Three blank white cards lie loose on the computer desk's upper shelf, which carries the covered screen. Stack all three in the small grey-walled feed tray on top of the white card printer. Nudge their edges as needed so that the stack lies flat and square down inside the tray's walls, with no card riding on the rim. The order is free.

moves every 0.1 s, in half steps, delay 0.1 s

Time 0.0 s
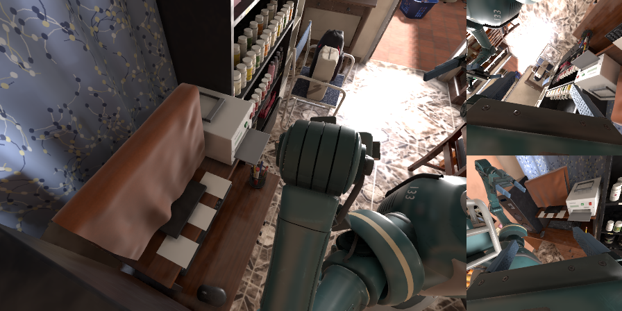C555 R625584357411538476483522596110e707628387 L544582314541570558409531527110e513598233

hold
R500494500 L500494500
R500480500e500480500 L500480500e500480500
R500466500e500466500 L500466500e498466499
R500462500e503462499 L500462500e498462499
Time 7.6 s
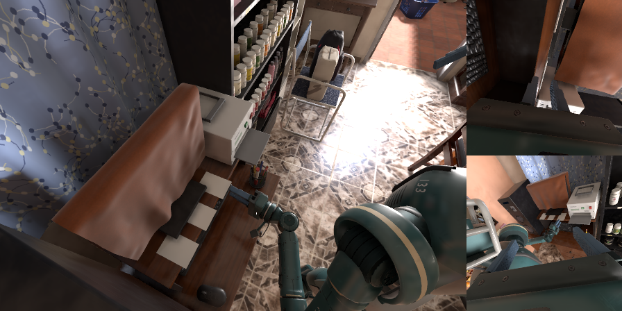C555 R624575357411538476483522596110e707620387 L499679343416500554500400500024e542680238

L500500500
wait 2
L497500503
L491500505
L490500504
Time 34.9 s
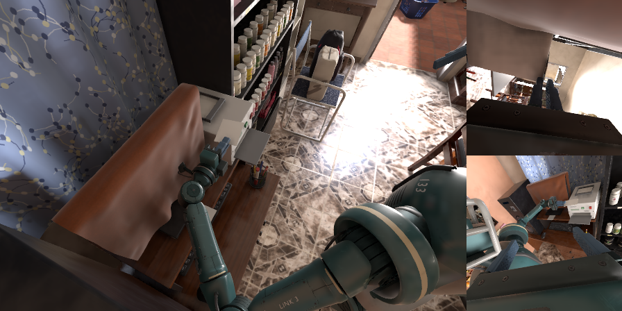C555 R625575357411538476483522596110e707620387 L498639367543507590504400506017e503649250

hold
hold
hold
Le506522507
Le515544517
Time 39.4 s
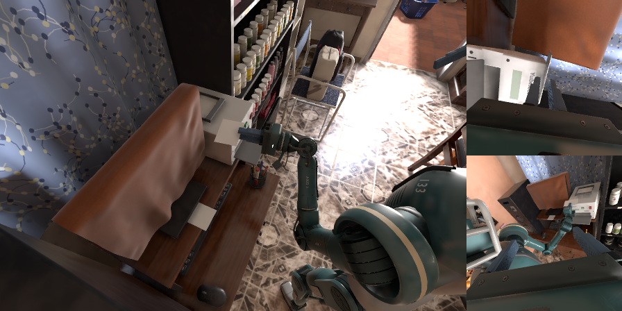C555 R624575357411538476483522596110e707620387 L506639376404500527500400500008e566691307

hold
L502498501
L503484508499502497500
L506468517497506492500
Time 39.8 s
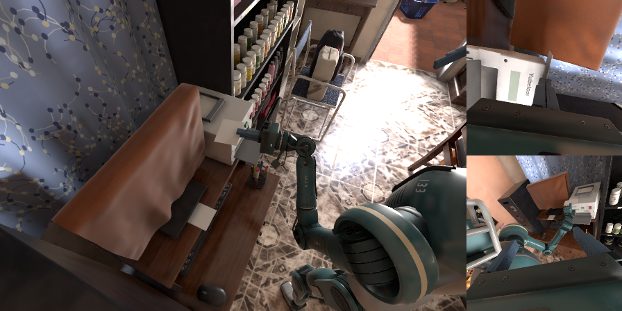C555 R624575357411538476483522596110e707620387 L506639376404500527500400500000e566690308

L503458531493508484500
L495454545491510479500
L482456555489512474500e495438588
L471462562488512471500e484428588
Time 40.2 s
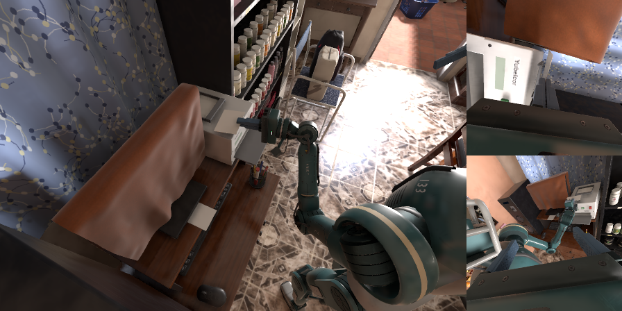C555 R625575357411538476483522596110e707620387 L505630384407514533487401506000e566680325

L456470562488512471500e474424580
L441476560490510472500e467424566
L436482552492508477500
L439490540494506483500
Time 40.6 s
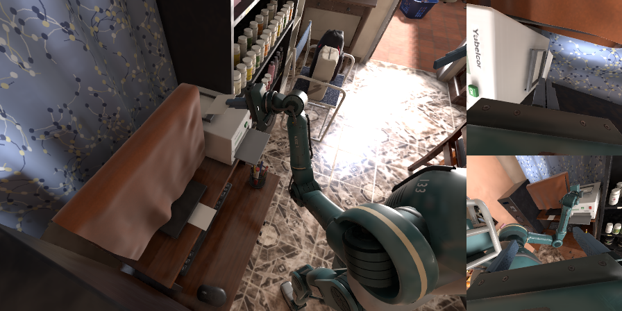C555 R625575357411538476483522596110e707620387 L494623397415536538467407516000e560664340

L454494529496504490500
L468496520499502493500
L484498508
L495500502
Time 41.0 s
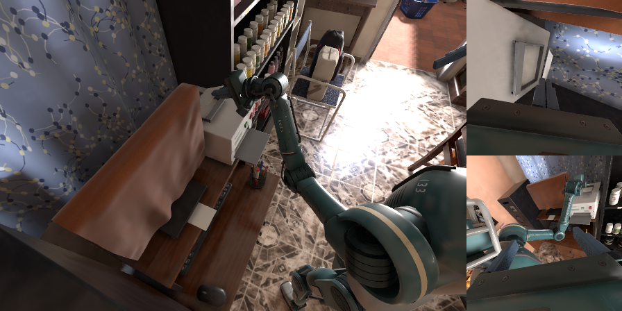C555 R625575357411538476483522596110e707620387 L485622403419544539460410519000e555657343

hold
hold
L490514504
L481528510
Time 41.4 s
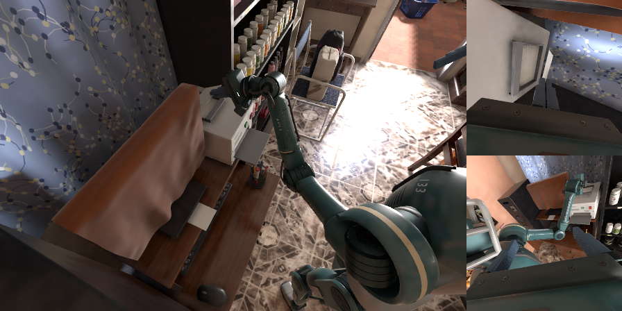C555 R625575357411538476483522596110e707620387 L485623404419544539460410519000e555658343

L478536511
L478538511
L484532508
L490526504500500500510
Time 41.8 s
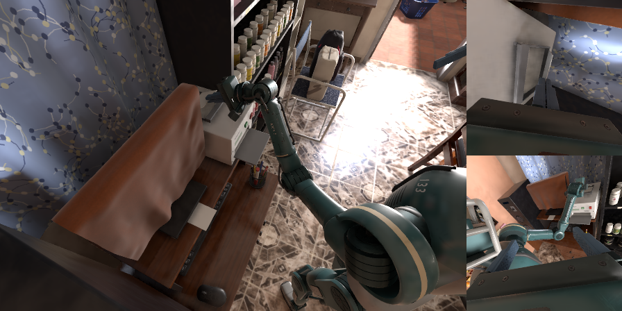C555 R625575357411538476483522596110e707620387 L480630406419544539460410519000e554661341

L495514502498500495500
L499504502496500490500
L502498501493500486500
L500500500490500481500
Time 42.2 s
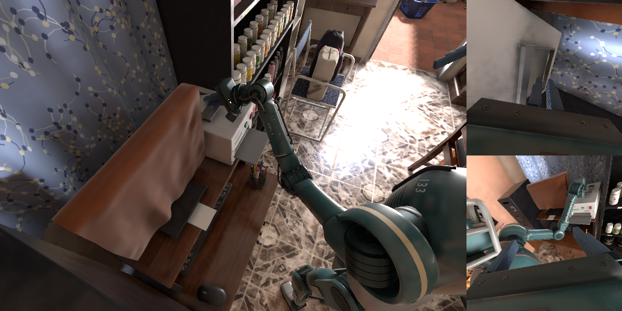C555 R625575357411538476483522596110e707620387 L480632406422550537455414522010e553658342

L500500500490500481500
L500500500492500484500
L500500500493500486500
L503498499496500490500
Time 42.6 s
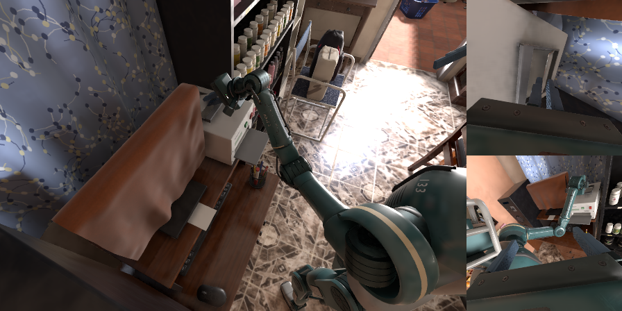C555 R625575357411538476483522596110e707620387 L479632406429562534444422527010e551651346

L514498493
L524494488500502500514
L529486486505504504500
L527476487510506508500
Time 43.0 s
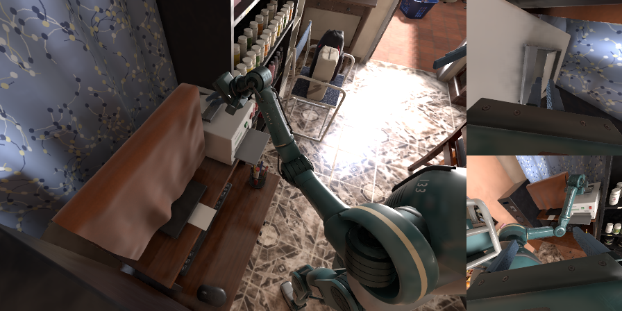C555 R625575357411538476483522596110e707620387 L484631404430562535444422527021e554652346

L526470484512510513500e512530487
L528468479515516517500
L530480469517524518500
L531494461515528517500
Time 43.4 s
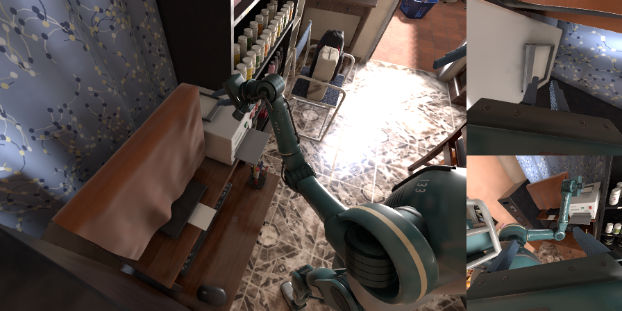C555 R625575357411538476483522596110e707620387 L490625399429550550457413524024e557661342

L530504458512530518500
L531508456512530518500
L529512454513530516500e506558447
L529512449511532515500e501556444
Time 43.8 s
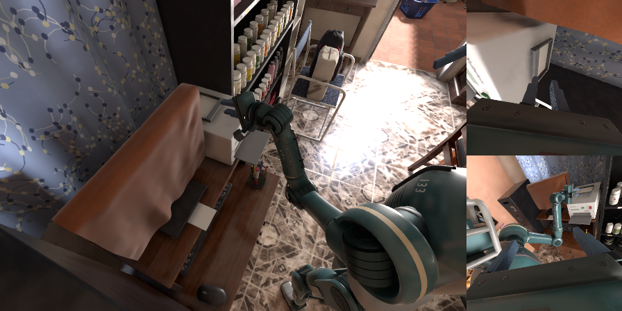C555 R625575357411538476483522596110e707620387 L497626389437534570474406523024e560674331

L527512444512532513500e497550443
L525514439513534512500
L519516430511534509500
L514516424510534506500
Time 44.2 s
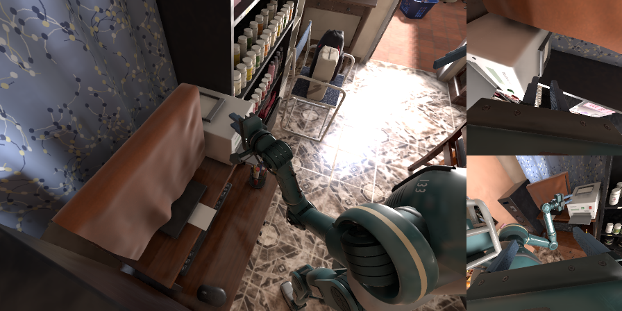C555 R625575357411538476483522596110e707620387 L503629375454522586489402519024e560685318

L510516426509532504500
L509514435509528504500
L507512451507522503500
L503508467504516500500
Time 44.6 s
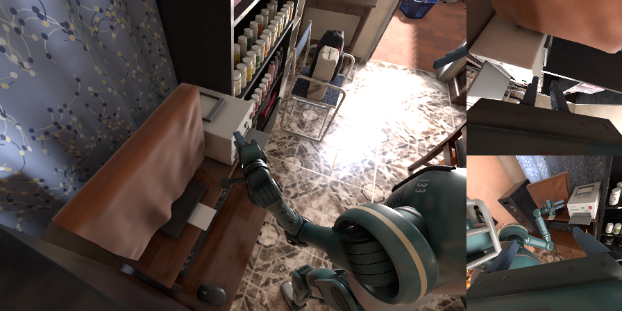C555 R625575357411538476483522596110e707620387 L505632361472514595497401514024e557690308

L500504483
hold
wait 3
L500500500
L500498500501500503500
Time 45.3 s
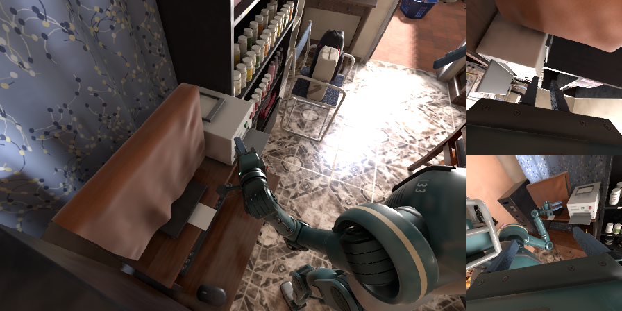C555 R624575357411538476483522596110e707620387 L505632359475514596496401513024e556690306

L499492502504500506500e498504488
L500484504508500507500e497506481
L500478504513500510500e496506479
L503472503516502513500e496508477
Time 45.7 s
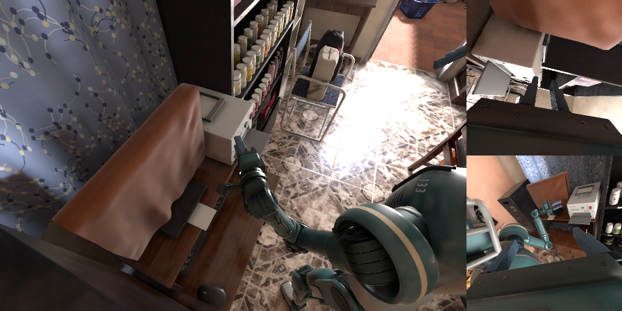C555 R625575357411538476483522596110e707620387 L505630360475508596501400509024e556691303

L503466503517502516500e496508473
L506460502521500517500e496508466
L510458502526502517500e496510462
L513454499528502516500e494510457
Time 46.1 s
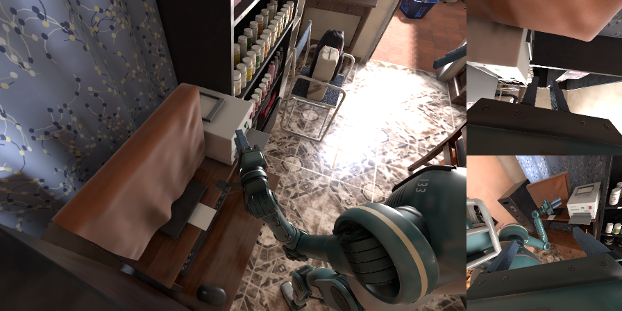C555 R624576357411538476483522596110e707620387 L507622360476491597513401494024e555693296

L515452495530502516500e493510452
L517450490533502515500e494508450
L517450485536502512500e494506446
L517454479537502510500e495504442
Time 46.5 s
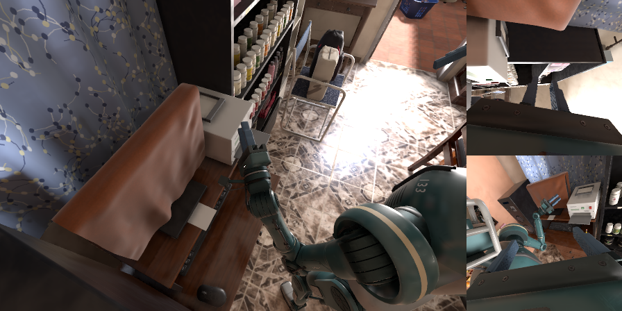C555 R625575357411538476483522596110e707620387 L510611359480466592524407472024e553695285

L516468476535502505500e498504436
L512496475530500501500e510504422
L505530476521494496500e525500406
L493556474513488490500e533494397
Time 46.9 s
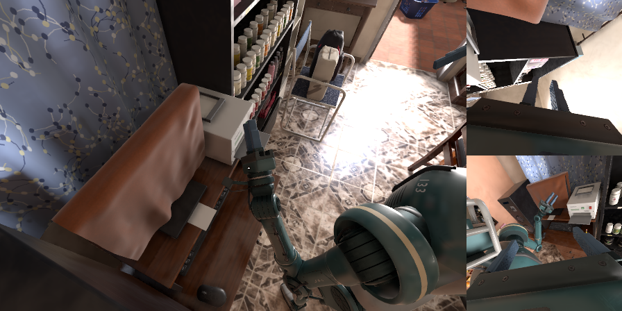C555 R625575357411538476483522596110e707620387 L513607354481445582527417451024e555695269

L482570471506484485500e535486398
L471580465501478481500e535478402
L463588459496472477500e534470406
L459596453493468475500e533466412
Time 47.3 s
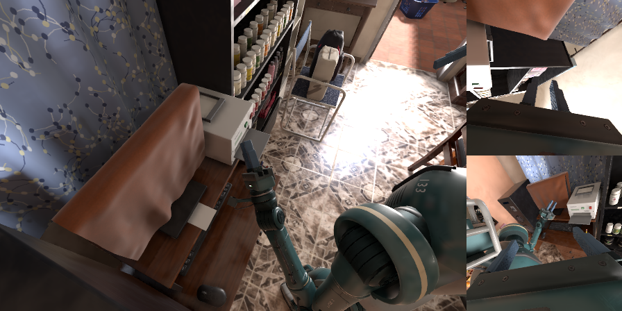C555 R624575357411538476483522596110e707620387 L509623347463446576524416452024e563690247

L459602447486466475500e530462419
L463604442482466475500e527458427
L465604436478466474500e526456435
L472602435475466477500e523456442
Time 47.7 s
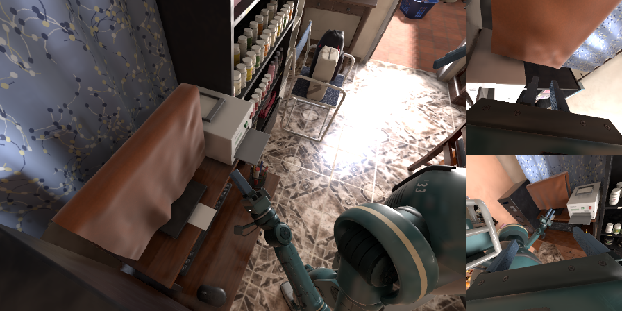C555 R625575357411538476483522596110e707620387 L500646335436464568517407467024e569681230

L479596435474470479500e518458451
L484586438473474481500e515462458
L491574442476476484500e512466466
L496558451480480485500e509472473
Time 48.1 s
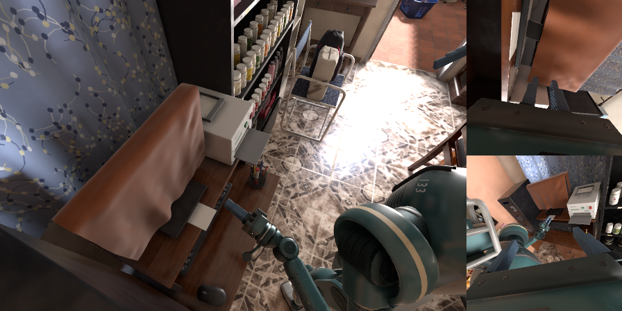C555 R625575357411538476483522596110e707620387 L496666321418488557507401489024e572673220

L497544460483486489500e506478481
L498530473488490493500e505486487
L500516485e502492494
Le501496498
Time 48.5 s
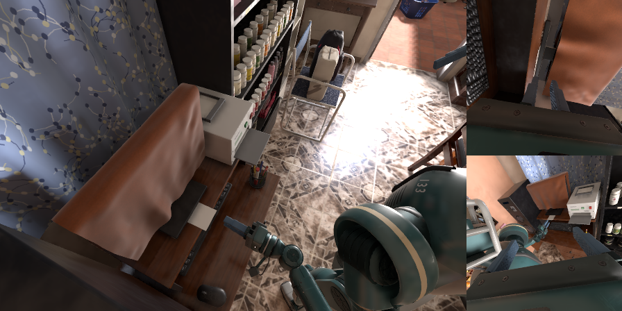C555 R625575357411538476483522596110e707620387 L495674313413500549500400500024e574669217

hold
hold
L484504507
L469510513498498499500
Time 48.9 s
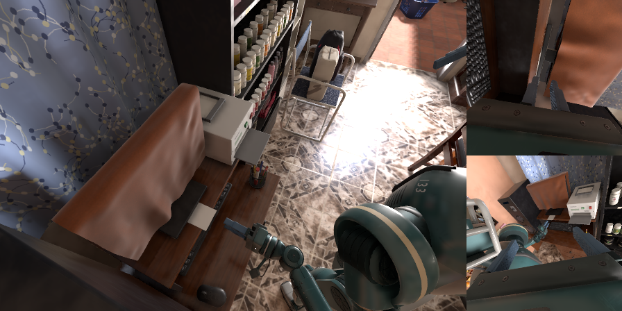C555 R625575357411538476483522596110e707620387 L495675313413500549500400500024e572669218

L458514518
L458516518
L464512516
L474508511
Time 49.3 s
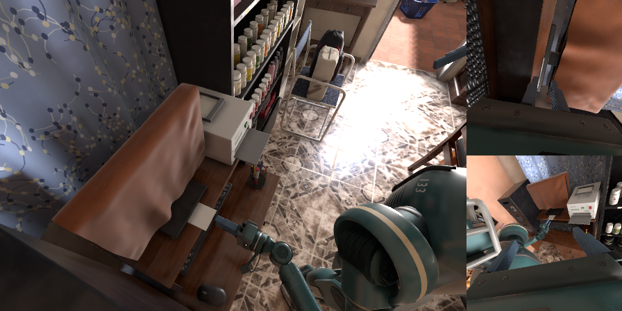C555 R625575357411538476483522596110e707620387 L486678316412500548500400500024e564674222

L487506506
hold
hold
L500500500
L495500502
